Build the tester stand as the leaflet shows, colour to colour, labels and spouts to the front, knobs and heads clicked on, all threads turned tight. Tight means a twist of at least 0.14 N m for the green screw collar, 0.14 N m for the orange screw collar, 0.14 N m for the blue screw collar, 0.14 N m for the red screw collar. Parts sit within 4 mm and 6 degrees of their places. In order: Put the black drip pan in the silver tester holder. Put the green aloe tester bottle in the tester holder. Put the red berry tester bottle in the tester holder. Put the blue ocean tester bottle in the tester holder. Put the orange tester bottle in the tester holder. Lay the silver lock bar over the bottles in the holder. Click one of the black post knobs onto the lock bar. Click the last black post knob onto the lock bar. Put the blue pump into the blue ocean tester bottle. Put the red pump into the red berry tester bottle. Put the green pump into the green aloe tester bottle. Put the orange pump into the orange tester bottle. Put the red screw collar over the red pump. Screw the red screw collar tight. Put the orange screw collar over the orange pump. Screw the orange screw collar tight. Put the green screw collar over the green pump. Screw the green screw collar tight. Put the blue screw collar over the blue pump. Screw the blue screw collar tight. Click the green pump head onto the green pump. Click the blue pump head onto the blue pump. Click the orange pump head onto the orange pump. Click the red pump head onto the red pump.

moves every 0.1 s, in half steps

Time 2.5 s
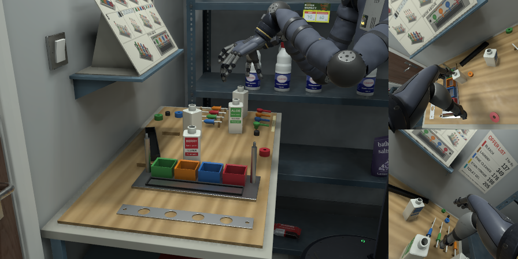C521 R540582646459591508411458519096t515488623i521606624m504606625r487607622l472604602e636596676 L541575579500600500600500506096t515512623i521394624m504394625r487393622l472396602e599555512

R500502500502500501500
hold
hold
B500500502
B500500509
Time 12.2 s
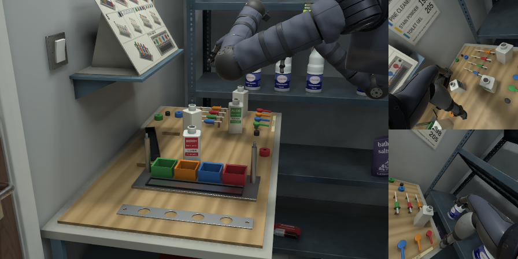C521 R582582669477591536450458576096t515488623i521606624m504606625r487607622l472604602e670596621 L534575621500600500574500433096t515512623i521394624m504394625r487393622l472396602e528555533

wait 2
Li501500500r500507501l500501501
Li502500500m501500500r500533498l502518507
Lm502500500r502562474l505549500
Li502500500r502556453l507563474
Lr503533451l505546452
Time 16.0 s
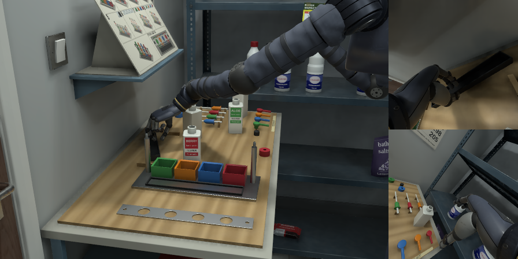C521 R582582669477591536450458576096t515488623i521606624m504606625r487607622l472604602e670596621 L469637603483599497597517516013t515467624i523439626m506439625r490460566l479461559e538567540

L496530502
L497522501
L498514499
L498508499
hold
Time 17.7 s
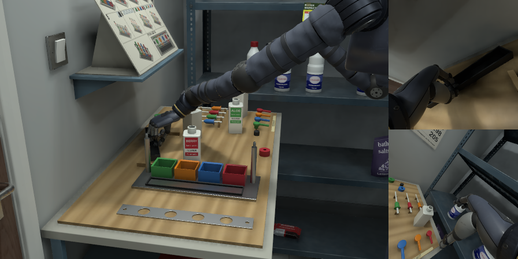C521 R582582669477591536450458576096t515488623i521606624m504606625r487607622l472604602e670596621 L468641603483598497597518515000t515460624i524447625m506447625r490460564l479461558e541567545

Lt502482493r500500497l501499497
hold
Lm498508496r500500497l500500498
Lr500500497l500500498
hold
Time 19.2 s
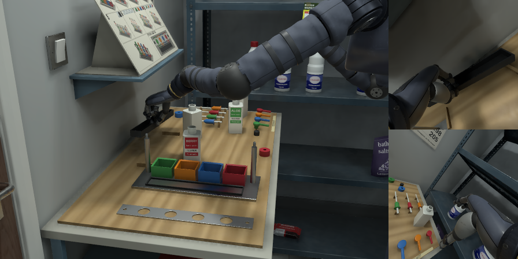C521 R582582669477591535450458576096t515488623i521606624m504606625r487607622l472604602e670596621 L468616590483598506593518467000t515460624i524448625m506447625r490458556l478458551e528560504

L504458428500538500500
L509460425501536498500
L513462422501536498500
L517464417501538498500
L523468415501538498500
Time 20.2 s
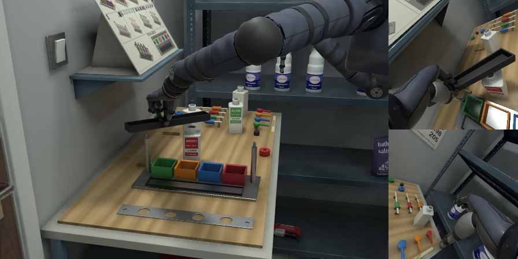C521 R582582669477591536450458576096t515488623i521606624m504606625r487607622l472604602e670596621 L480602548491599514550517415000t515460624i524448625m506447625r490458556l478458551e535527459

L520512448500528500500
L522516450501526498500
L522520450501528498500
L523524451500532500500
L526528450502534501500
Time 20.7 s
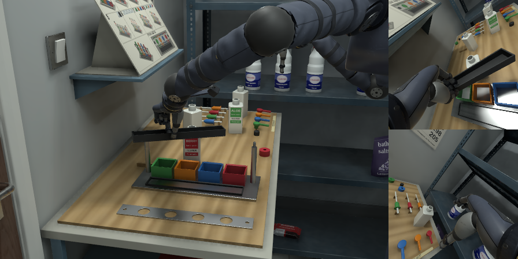C521 R582582669477591536450458576096t515488623i521606624m504606625r487607622l472604602e670596621 L487608534496599516526516405000t515460624i524448625m506447625r490458556l478458551e539523454

L524530449502536501500
L522536452500538500500
L522542460500538500500
L519548465501536498500
L513548473501534498500
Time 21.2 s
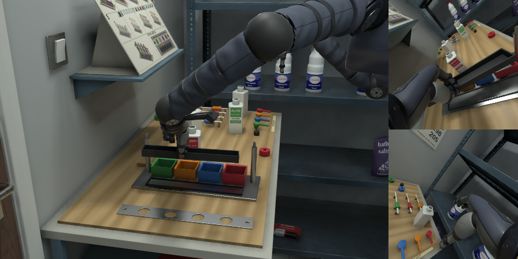C521 R582582669477591536450458576096t515488623i521606624m504606625r487607622l472604602e670596621 L493618522501598518492518402000t515460624i524448625m506447625r490458556l478458551e538527455

L508546484498526499500t503482493i497511495r500499500
L504538493497518501500e484530523
L501520498499510502500
hold
hold
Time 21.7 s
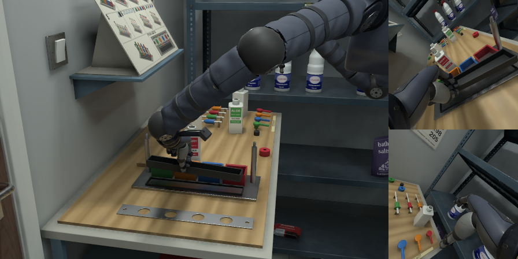C521 R582582669477591536450458576096t515488623i521606624m504606625r487607622l472604602e670596621 L494626520504598517477517404000t515460624i524448625m506447625r490457556l478458551e536533459

hold
hold
L500500500499500497500
L499502502499494494500
L501506503497488493500
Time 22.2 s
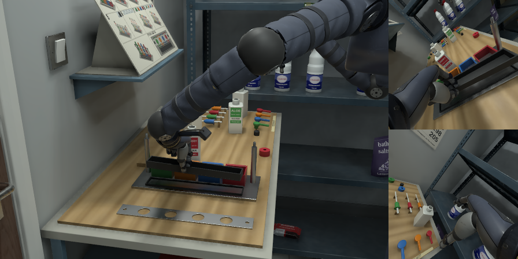C521 R582582669477591536450458576096t515488623i521606624m504606625r487607622l472604602e670596621 L494626520505598517479517404000t515460624i524448625m506447625r490457556l478458551e536534460

L502518501499490494500
L500532500
L500538500500500500500
L500538500
L500530500e504530508
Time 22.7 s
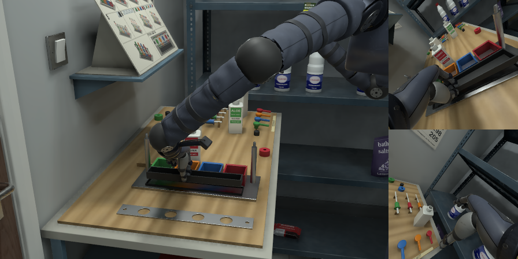C521 R582582669477591536450458576096t515488623i521606624m504606625r487607622l472604602e670596621 L494635520507598516484517403000t515460624i524448625m506447625r490457556l478458551e535539463

L502522501e507526504
L503516499e505520503
L500512500
L500510500
L500506500t504481492m500507497
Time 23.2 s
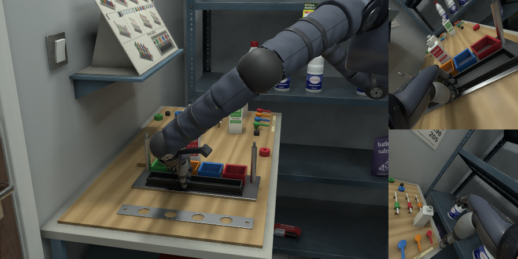C521 R582581669477591536450458576096t515488623i521606624m504606625r487607622l472604602e670596621 L494639520507598516484517403000t515460624i524448625m506447625r490457556l478458551e536544464

hold
hold
hold
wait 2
L502486501e507496490
L502468501e511486481
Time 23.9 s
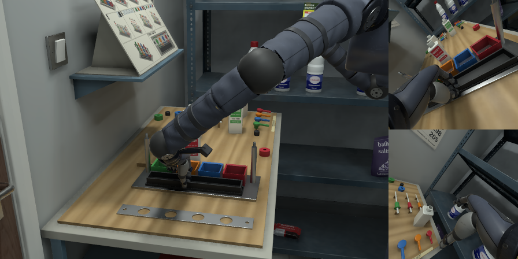C521 R582582669477591536450458576096t515488623i521606624m504606625r487607622l472604602e670596621 L494638520507598516484517403000t515460624i525448625m506447625r490457556l478458551e537544463

L500456500e502472482
L500454500e501466484
L500458500
L500468500
L500482500
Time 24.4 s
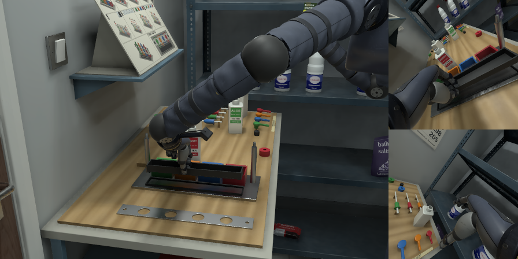C521 R582582669477591536450458576096t515488623i521606624m504606625r487607622l472604602e670595621 L494627520507599516484517403000t515460624i525448625m506446625r490457556l478458551e538537459

hold
hold
hold
hold
L499502502496498502500
L498506503489496505500
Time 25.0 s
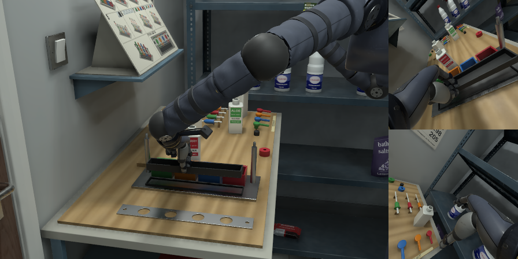C521 R582582669477591536450458576096t515488623i521606624m504606625r487607622l472604602e670595621 L494627520506599515484516403000t515460624i525448625m506446625r490457556l478458551e538536458

L499518502
L502530501
L503538499
L500538500
L500532500
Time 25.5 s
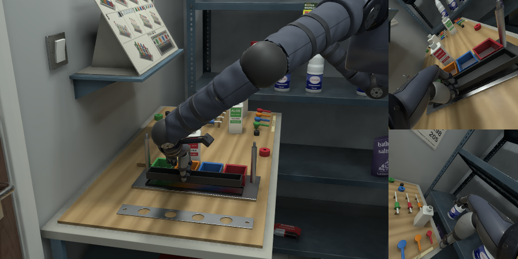C521 R582582669477591536450458576096t515488623i521606624m504606625r487607622l472604602e670595621 L494635520505599512485512402000t515460624i525448625m506446625r490457556l478458551e537541461

L500522500
L500516500
L500512500
L502508501
L502510501
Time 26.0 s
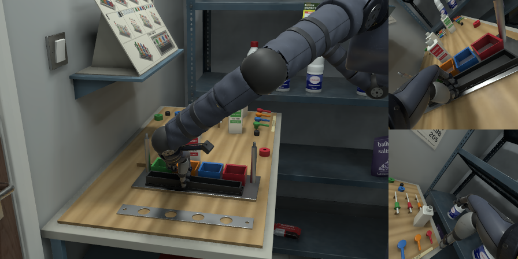C521 R582581669477591536450458576096t515488623i521606624m504606625r487607622l472604602e670595621 L494638520504599512485512402000t515460624i525448625m506447625r490457556l478458551e538544462

L502510501500500500500
L502510501
hold
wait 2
L502492501
L502472501
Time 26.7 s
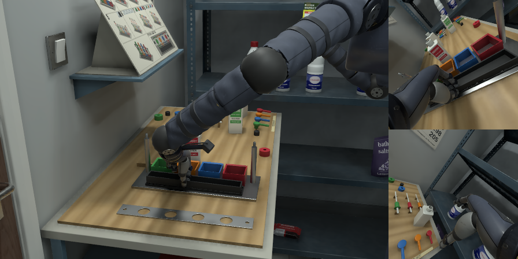C521 R582582669477591536450458576096t515488623i521606624m504606625r487607622l472604602e670596621 L494637520504599512485512402000t515460624i525448625m506446625r490457556l478458551e538544462

L499458502
L500452500
L503458499
L503468499
L500482500
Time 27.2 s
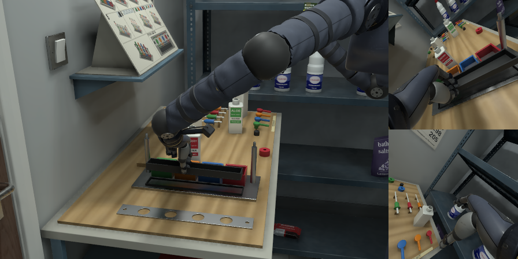C521 R582581669477591536450458576096t515488623i521606624m504606625r487607622l472604602e670595621 L494627520504599512485512402000t515460624i525448625m506446625r490457556l478458551e538536458

hold
hold
hold
hold
L500502500499500497500
L500506500501498496500
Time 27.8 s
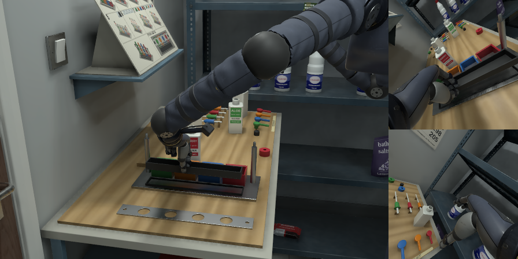C521 R582582669477591536450458576096t515488623i521606624m504606625r487607622l472604602e670595621 L494627520505599512485512402000t515460624i525448625m506446625r490457556l478458551e538536458

L500518500
L500530500
L502538501
L502538501t505482493i496511495m499508496e494524516
L500530500
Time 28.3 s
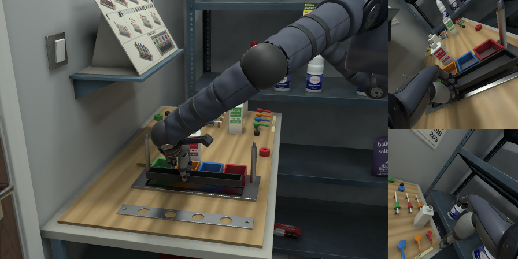C521 R582582669477591536450458576096t515488623i521606624m504606625r487607622l472604602e670596621 L494635520506599512486513402000t515460624i524448625m506446625r490457556l478458551e537542461

L500522500
L503516499
L501512498
L500510500
L499510502
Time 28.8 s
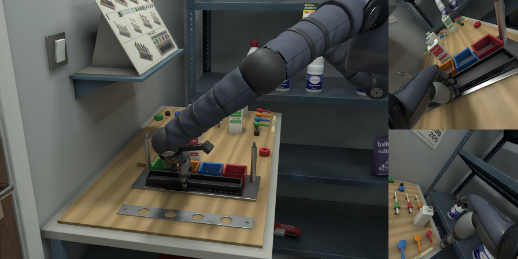C521 R582581669477591536450457576096t515488623i521606624m504606625r487607622l472604602e670596621 L494639520506599512486513402000t516461624i523448625m506447624r490457556l478458551e537545462

hold
Lt504481492i498510496
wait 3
L500490500
L500472500
L497458501
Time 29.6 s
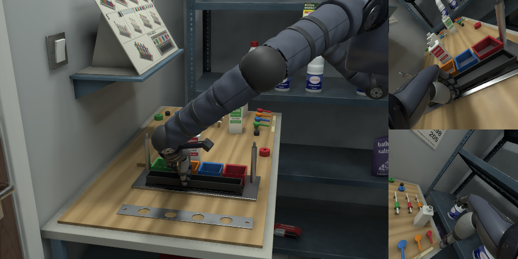C521 R582582669477591536450458576096t515488623i521606624m504606625r487607622l472604602e670596621 L494636520506599512486513402000t516460624i524448625m506447625r490457556l478458551e537542461

L500452500
L502458501
L500468500
L498482499
L500494500
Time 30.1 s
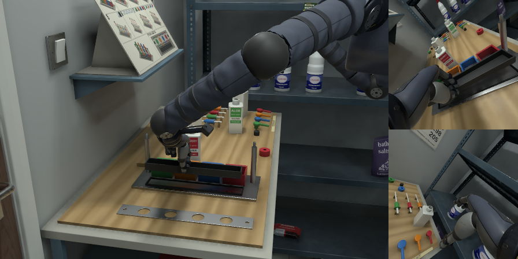C521 R582582669477591536450458576096t515488623i521606624m504606625r487607622l472604602e670596621 L494627520506599512486513402000t516460624i524448625m506447625r490457556l478458551e538535458

hold
hold
hold
L500502500499506497500
L498506499500512493500
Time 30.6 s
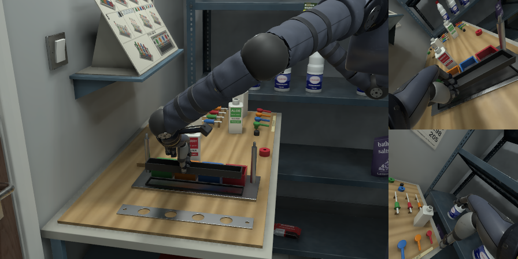C521 R582582669477591536450458576096t515488623i521606624m504606625r487607622l472604602e670596621 L494627520508599512483513402000t516460624i524448625m506447625r490457556l478458551e537536459

L499516502
L499526502t503481493i497511495
L503536499
L503538499
L502530501
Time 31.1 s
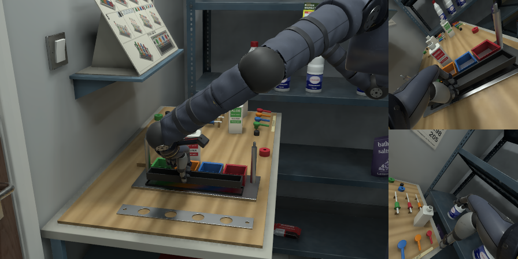C521 R582582669477591536450458576096t515488623i521606624m504606625r487607622l472604602e670596621 L494635520510599512481513403000t515460624i524448625m506447625r490457556l478458551e537544463

L500522500
L500516500
L500512500
L500508500
L500506500
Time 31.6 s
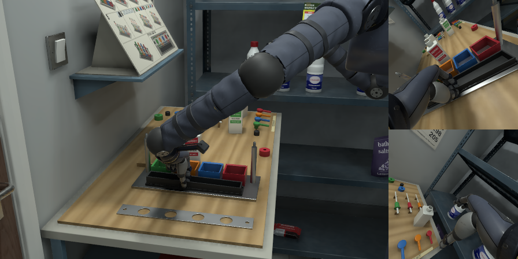C521 R582581669477591536450458576096t515488623i521606624m504606625r487607622l472604602e670596621 L494638520509599512481513403000t515460624i524448625m506447625r490457556l478458551e537547464

L499508502
hold
hold
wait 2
L500488500
L500470500
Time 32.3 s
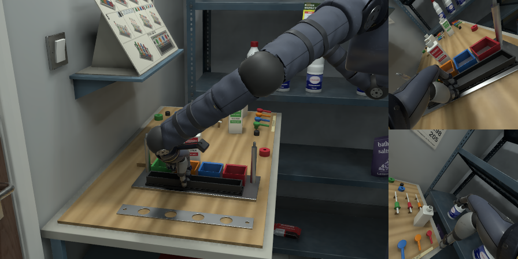C521 R582582669477591536450458576096t515488623i521606624m504606625r487607622l472604602e670596621 L494637520509599512481513403000t515460624i524448625m506447625r490457556l478458551e537546464

L499456502
L502452501
L503458499
L501468498
L500482500t502481492
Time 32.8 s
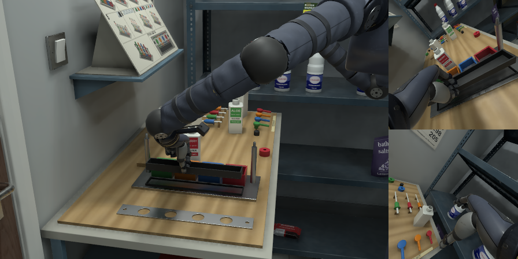C521 R582582669477591536450458576096t515488623i521606624m504606625r487607622l472604602e670596621 L494626520509599512481513403000t515460624i524448625m506447625r490457556l478458551e537538460

hold
hold
L500500500
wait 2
L502502501500498500500
L502506501e499496502
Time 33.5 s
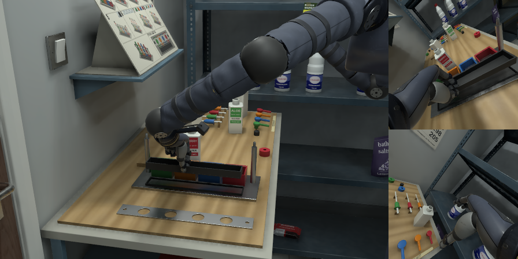C521 R582582669477591536450458576096t515488623i521606624m504606625r487607622l472604602e670596621 L494626521509599512482513403000t515460624i524448625m506447625r490457556l478458551e537538459

L503518499500498500500e496506507
L502532501
L502540501
L500536500
L500530500
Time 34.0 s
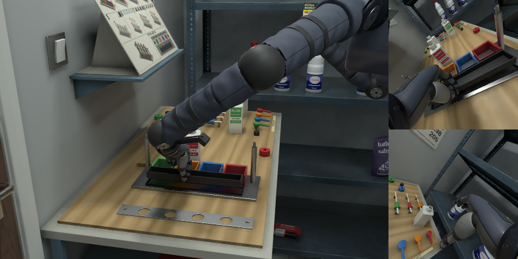C521 R582582669477591536450458576096t515488623i521606624m504606625r487607622l472604602e670596621 L494635521510599512483513402000t515460624i524448625m506447625r490457556l478458551e537543462

L500522500
hold
hold
L500500500
hold
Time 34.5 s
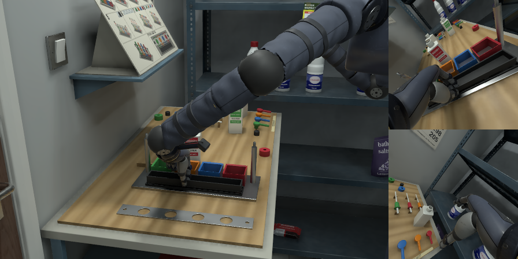C521 R582582669477591536450458576096t515488623i521606624m504606625r487607622l472604602e670596621 L494638521509599512483513402000t515460624i524448625m506447625r490457556l478458551e537545464

hold
hold
L502504501
L503508499
L500510500
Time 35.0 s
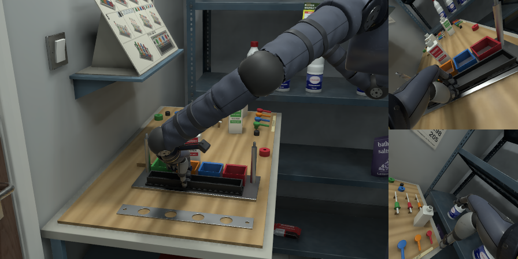C521 R582582669477591536450458576096t515488623i521606624m504606625r487607622l472604602e670596621 L495638521509599512483513402000t515460624i524448625m506447625r490457556l478458551e537546464

L500508500
hold
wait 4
Lt501491497i499506498m500504499
L500504500t501500500i500501500m500501500
L500502500t500502500i500498500m500499500
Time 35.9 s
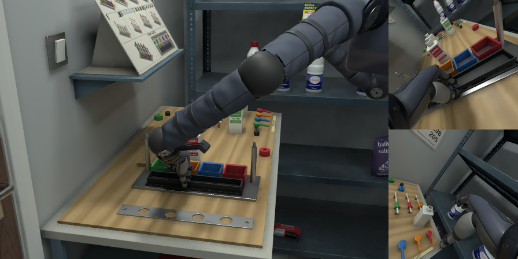C521 R582582669477591536450458576096t515488623i521606624m504606625r487607622l472604602e670596621 L494638521509599512483513402000t515460624i524447626m506446626r490457556l478458551e537546464

Lt500503500i500497500m500497500
L500500500t500503500i500496500m500496500
L502496501t500505500i500494500m500494500r500501502l500501501
L502494501t500506500r500500504l500501504
L500494500t500503500i500496500r500502506l500501503
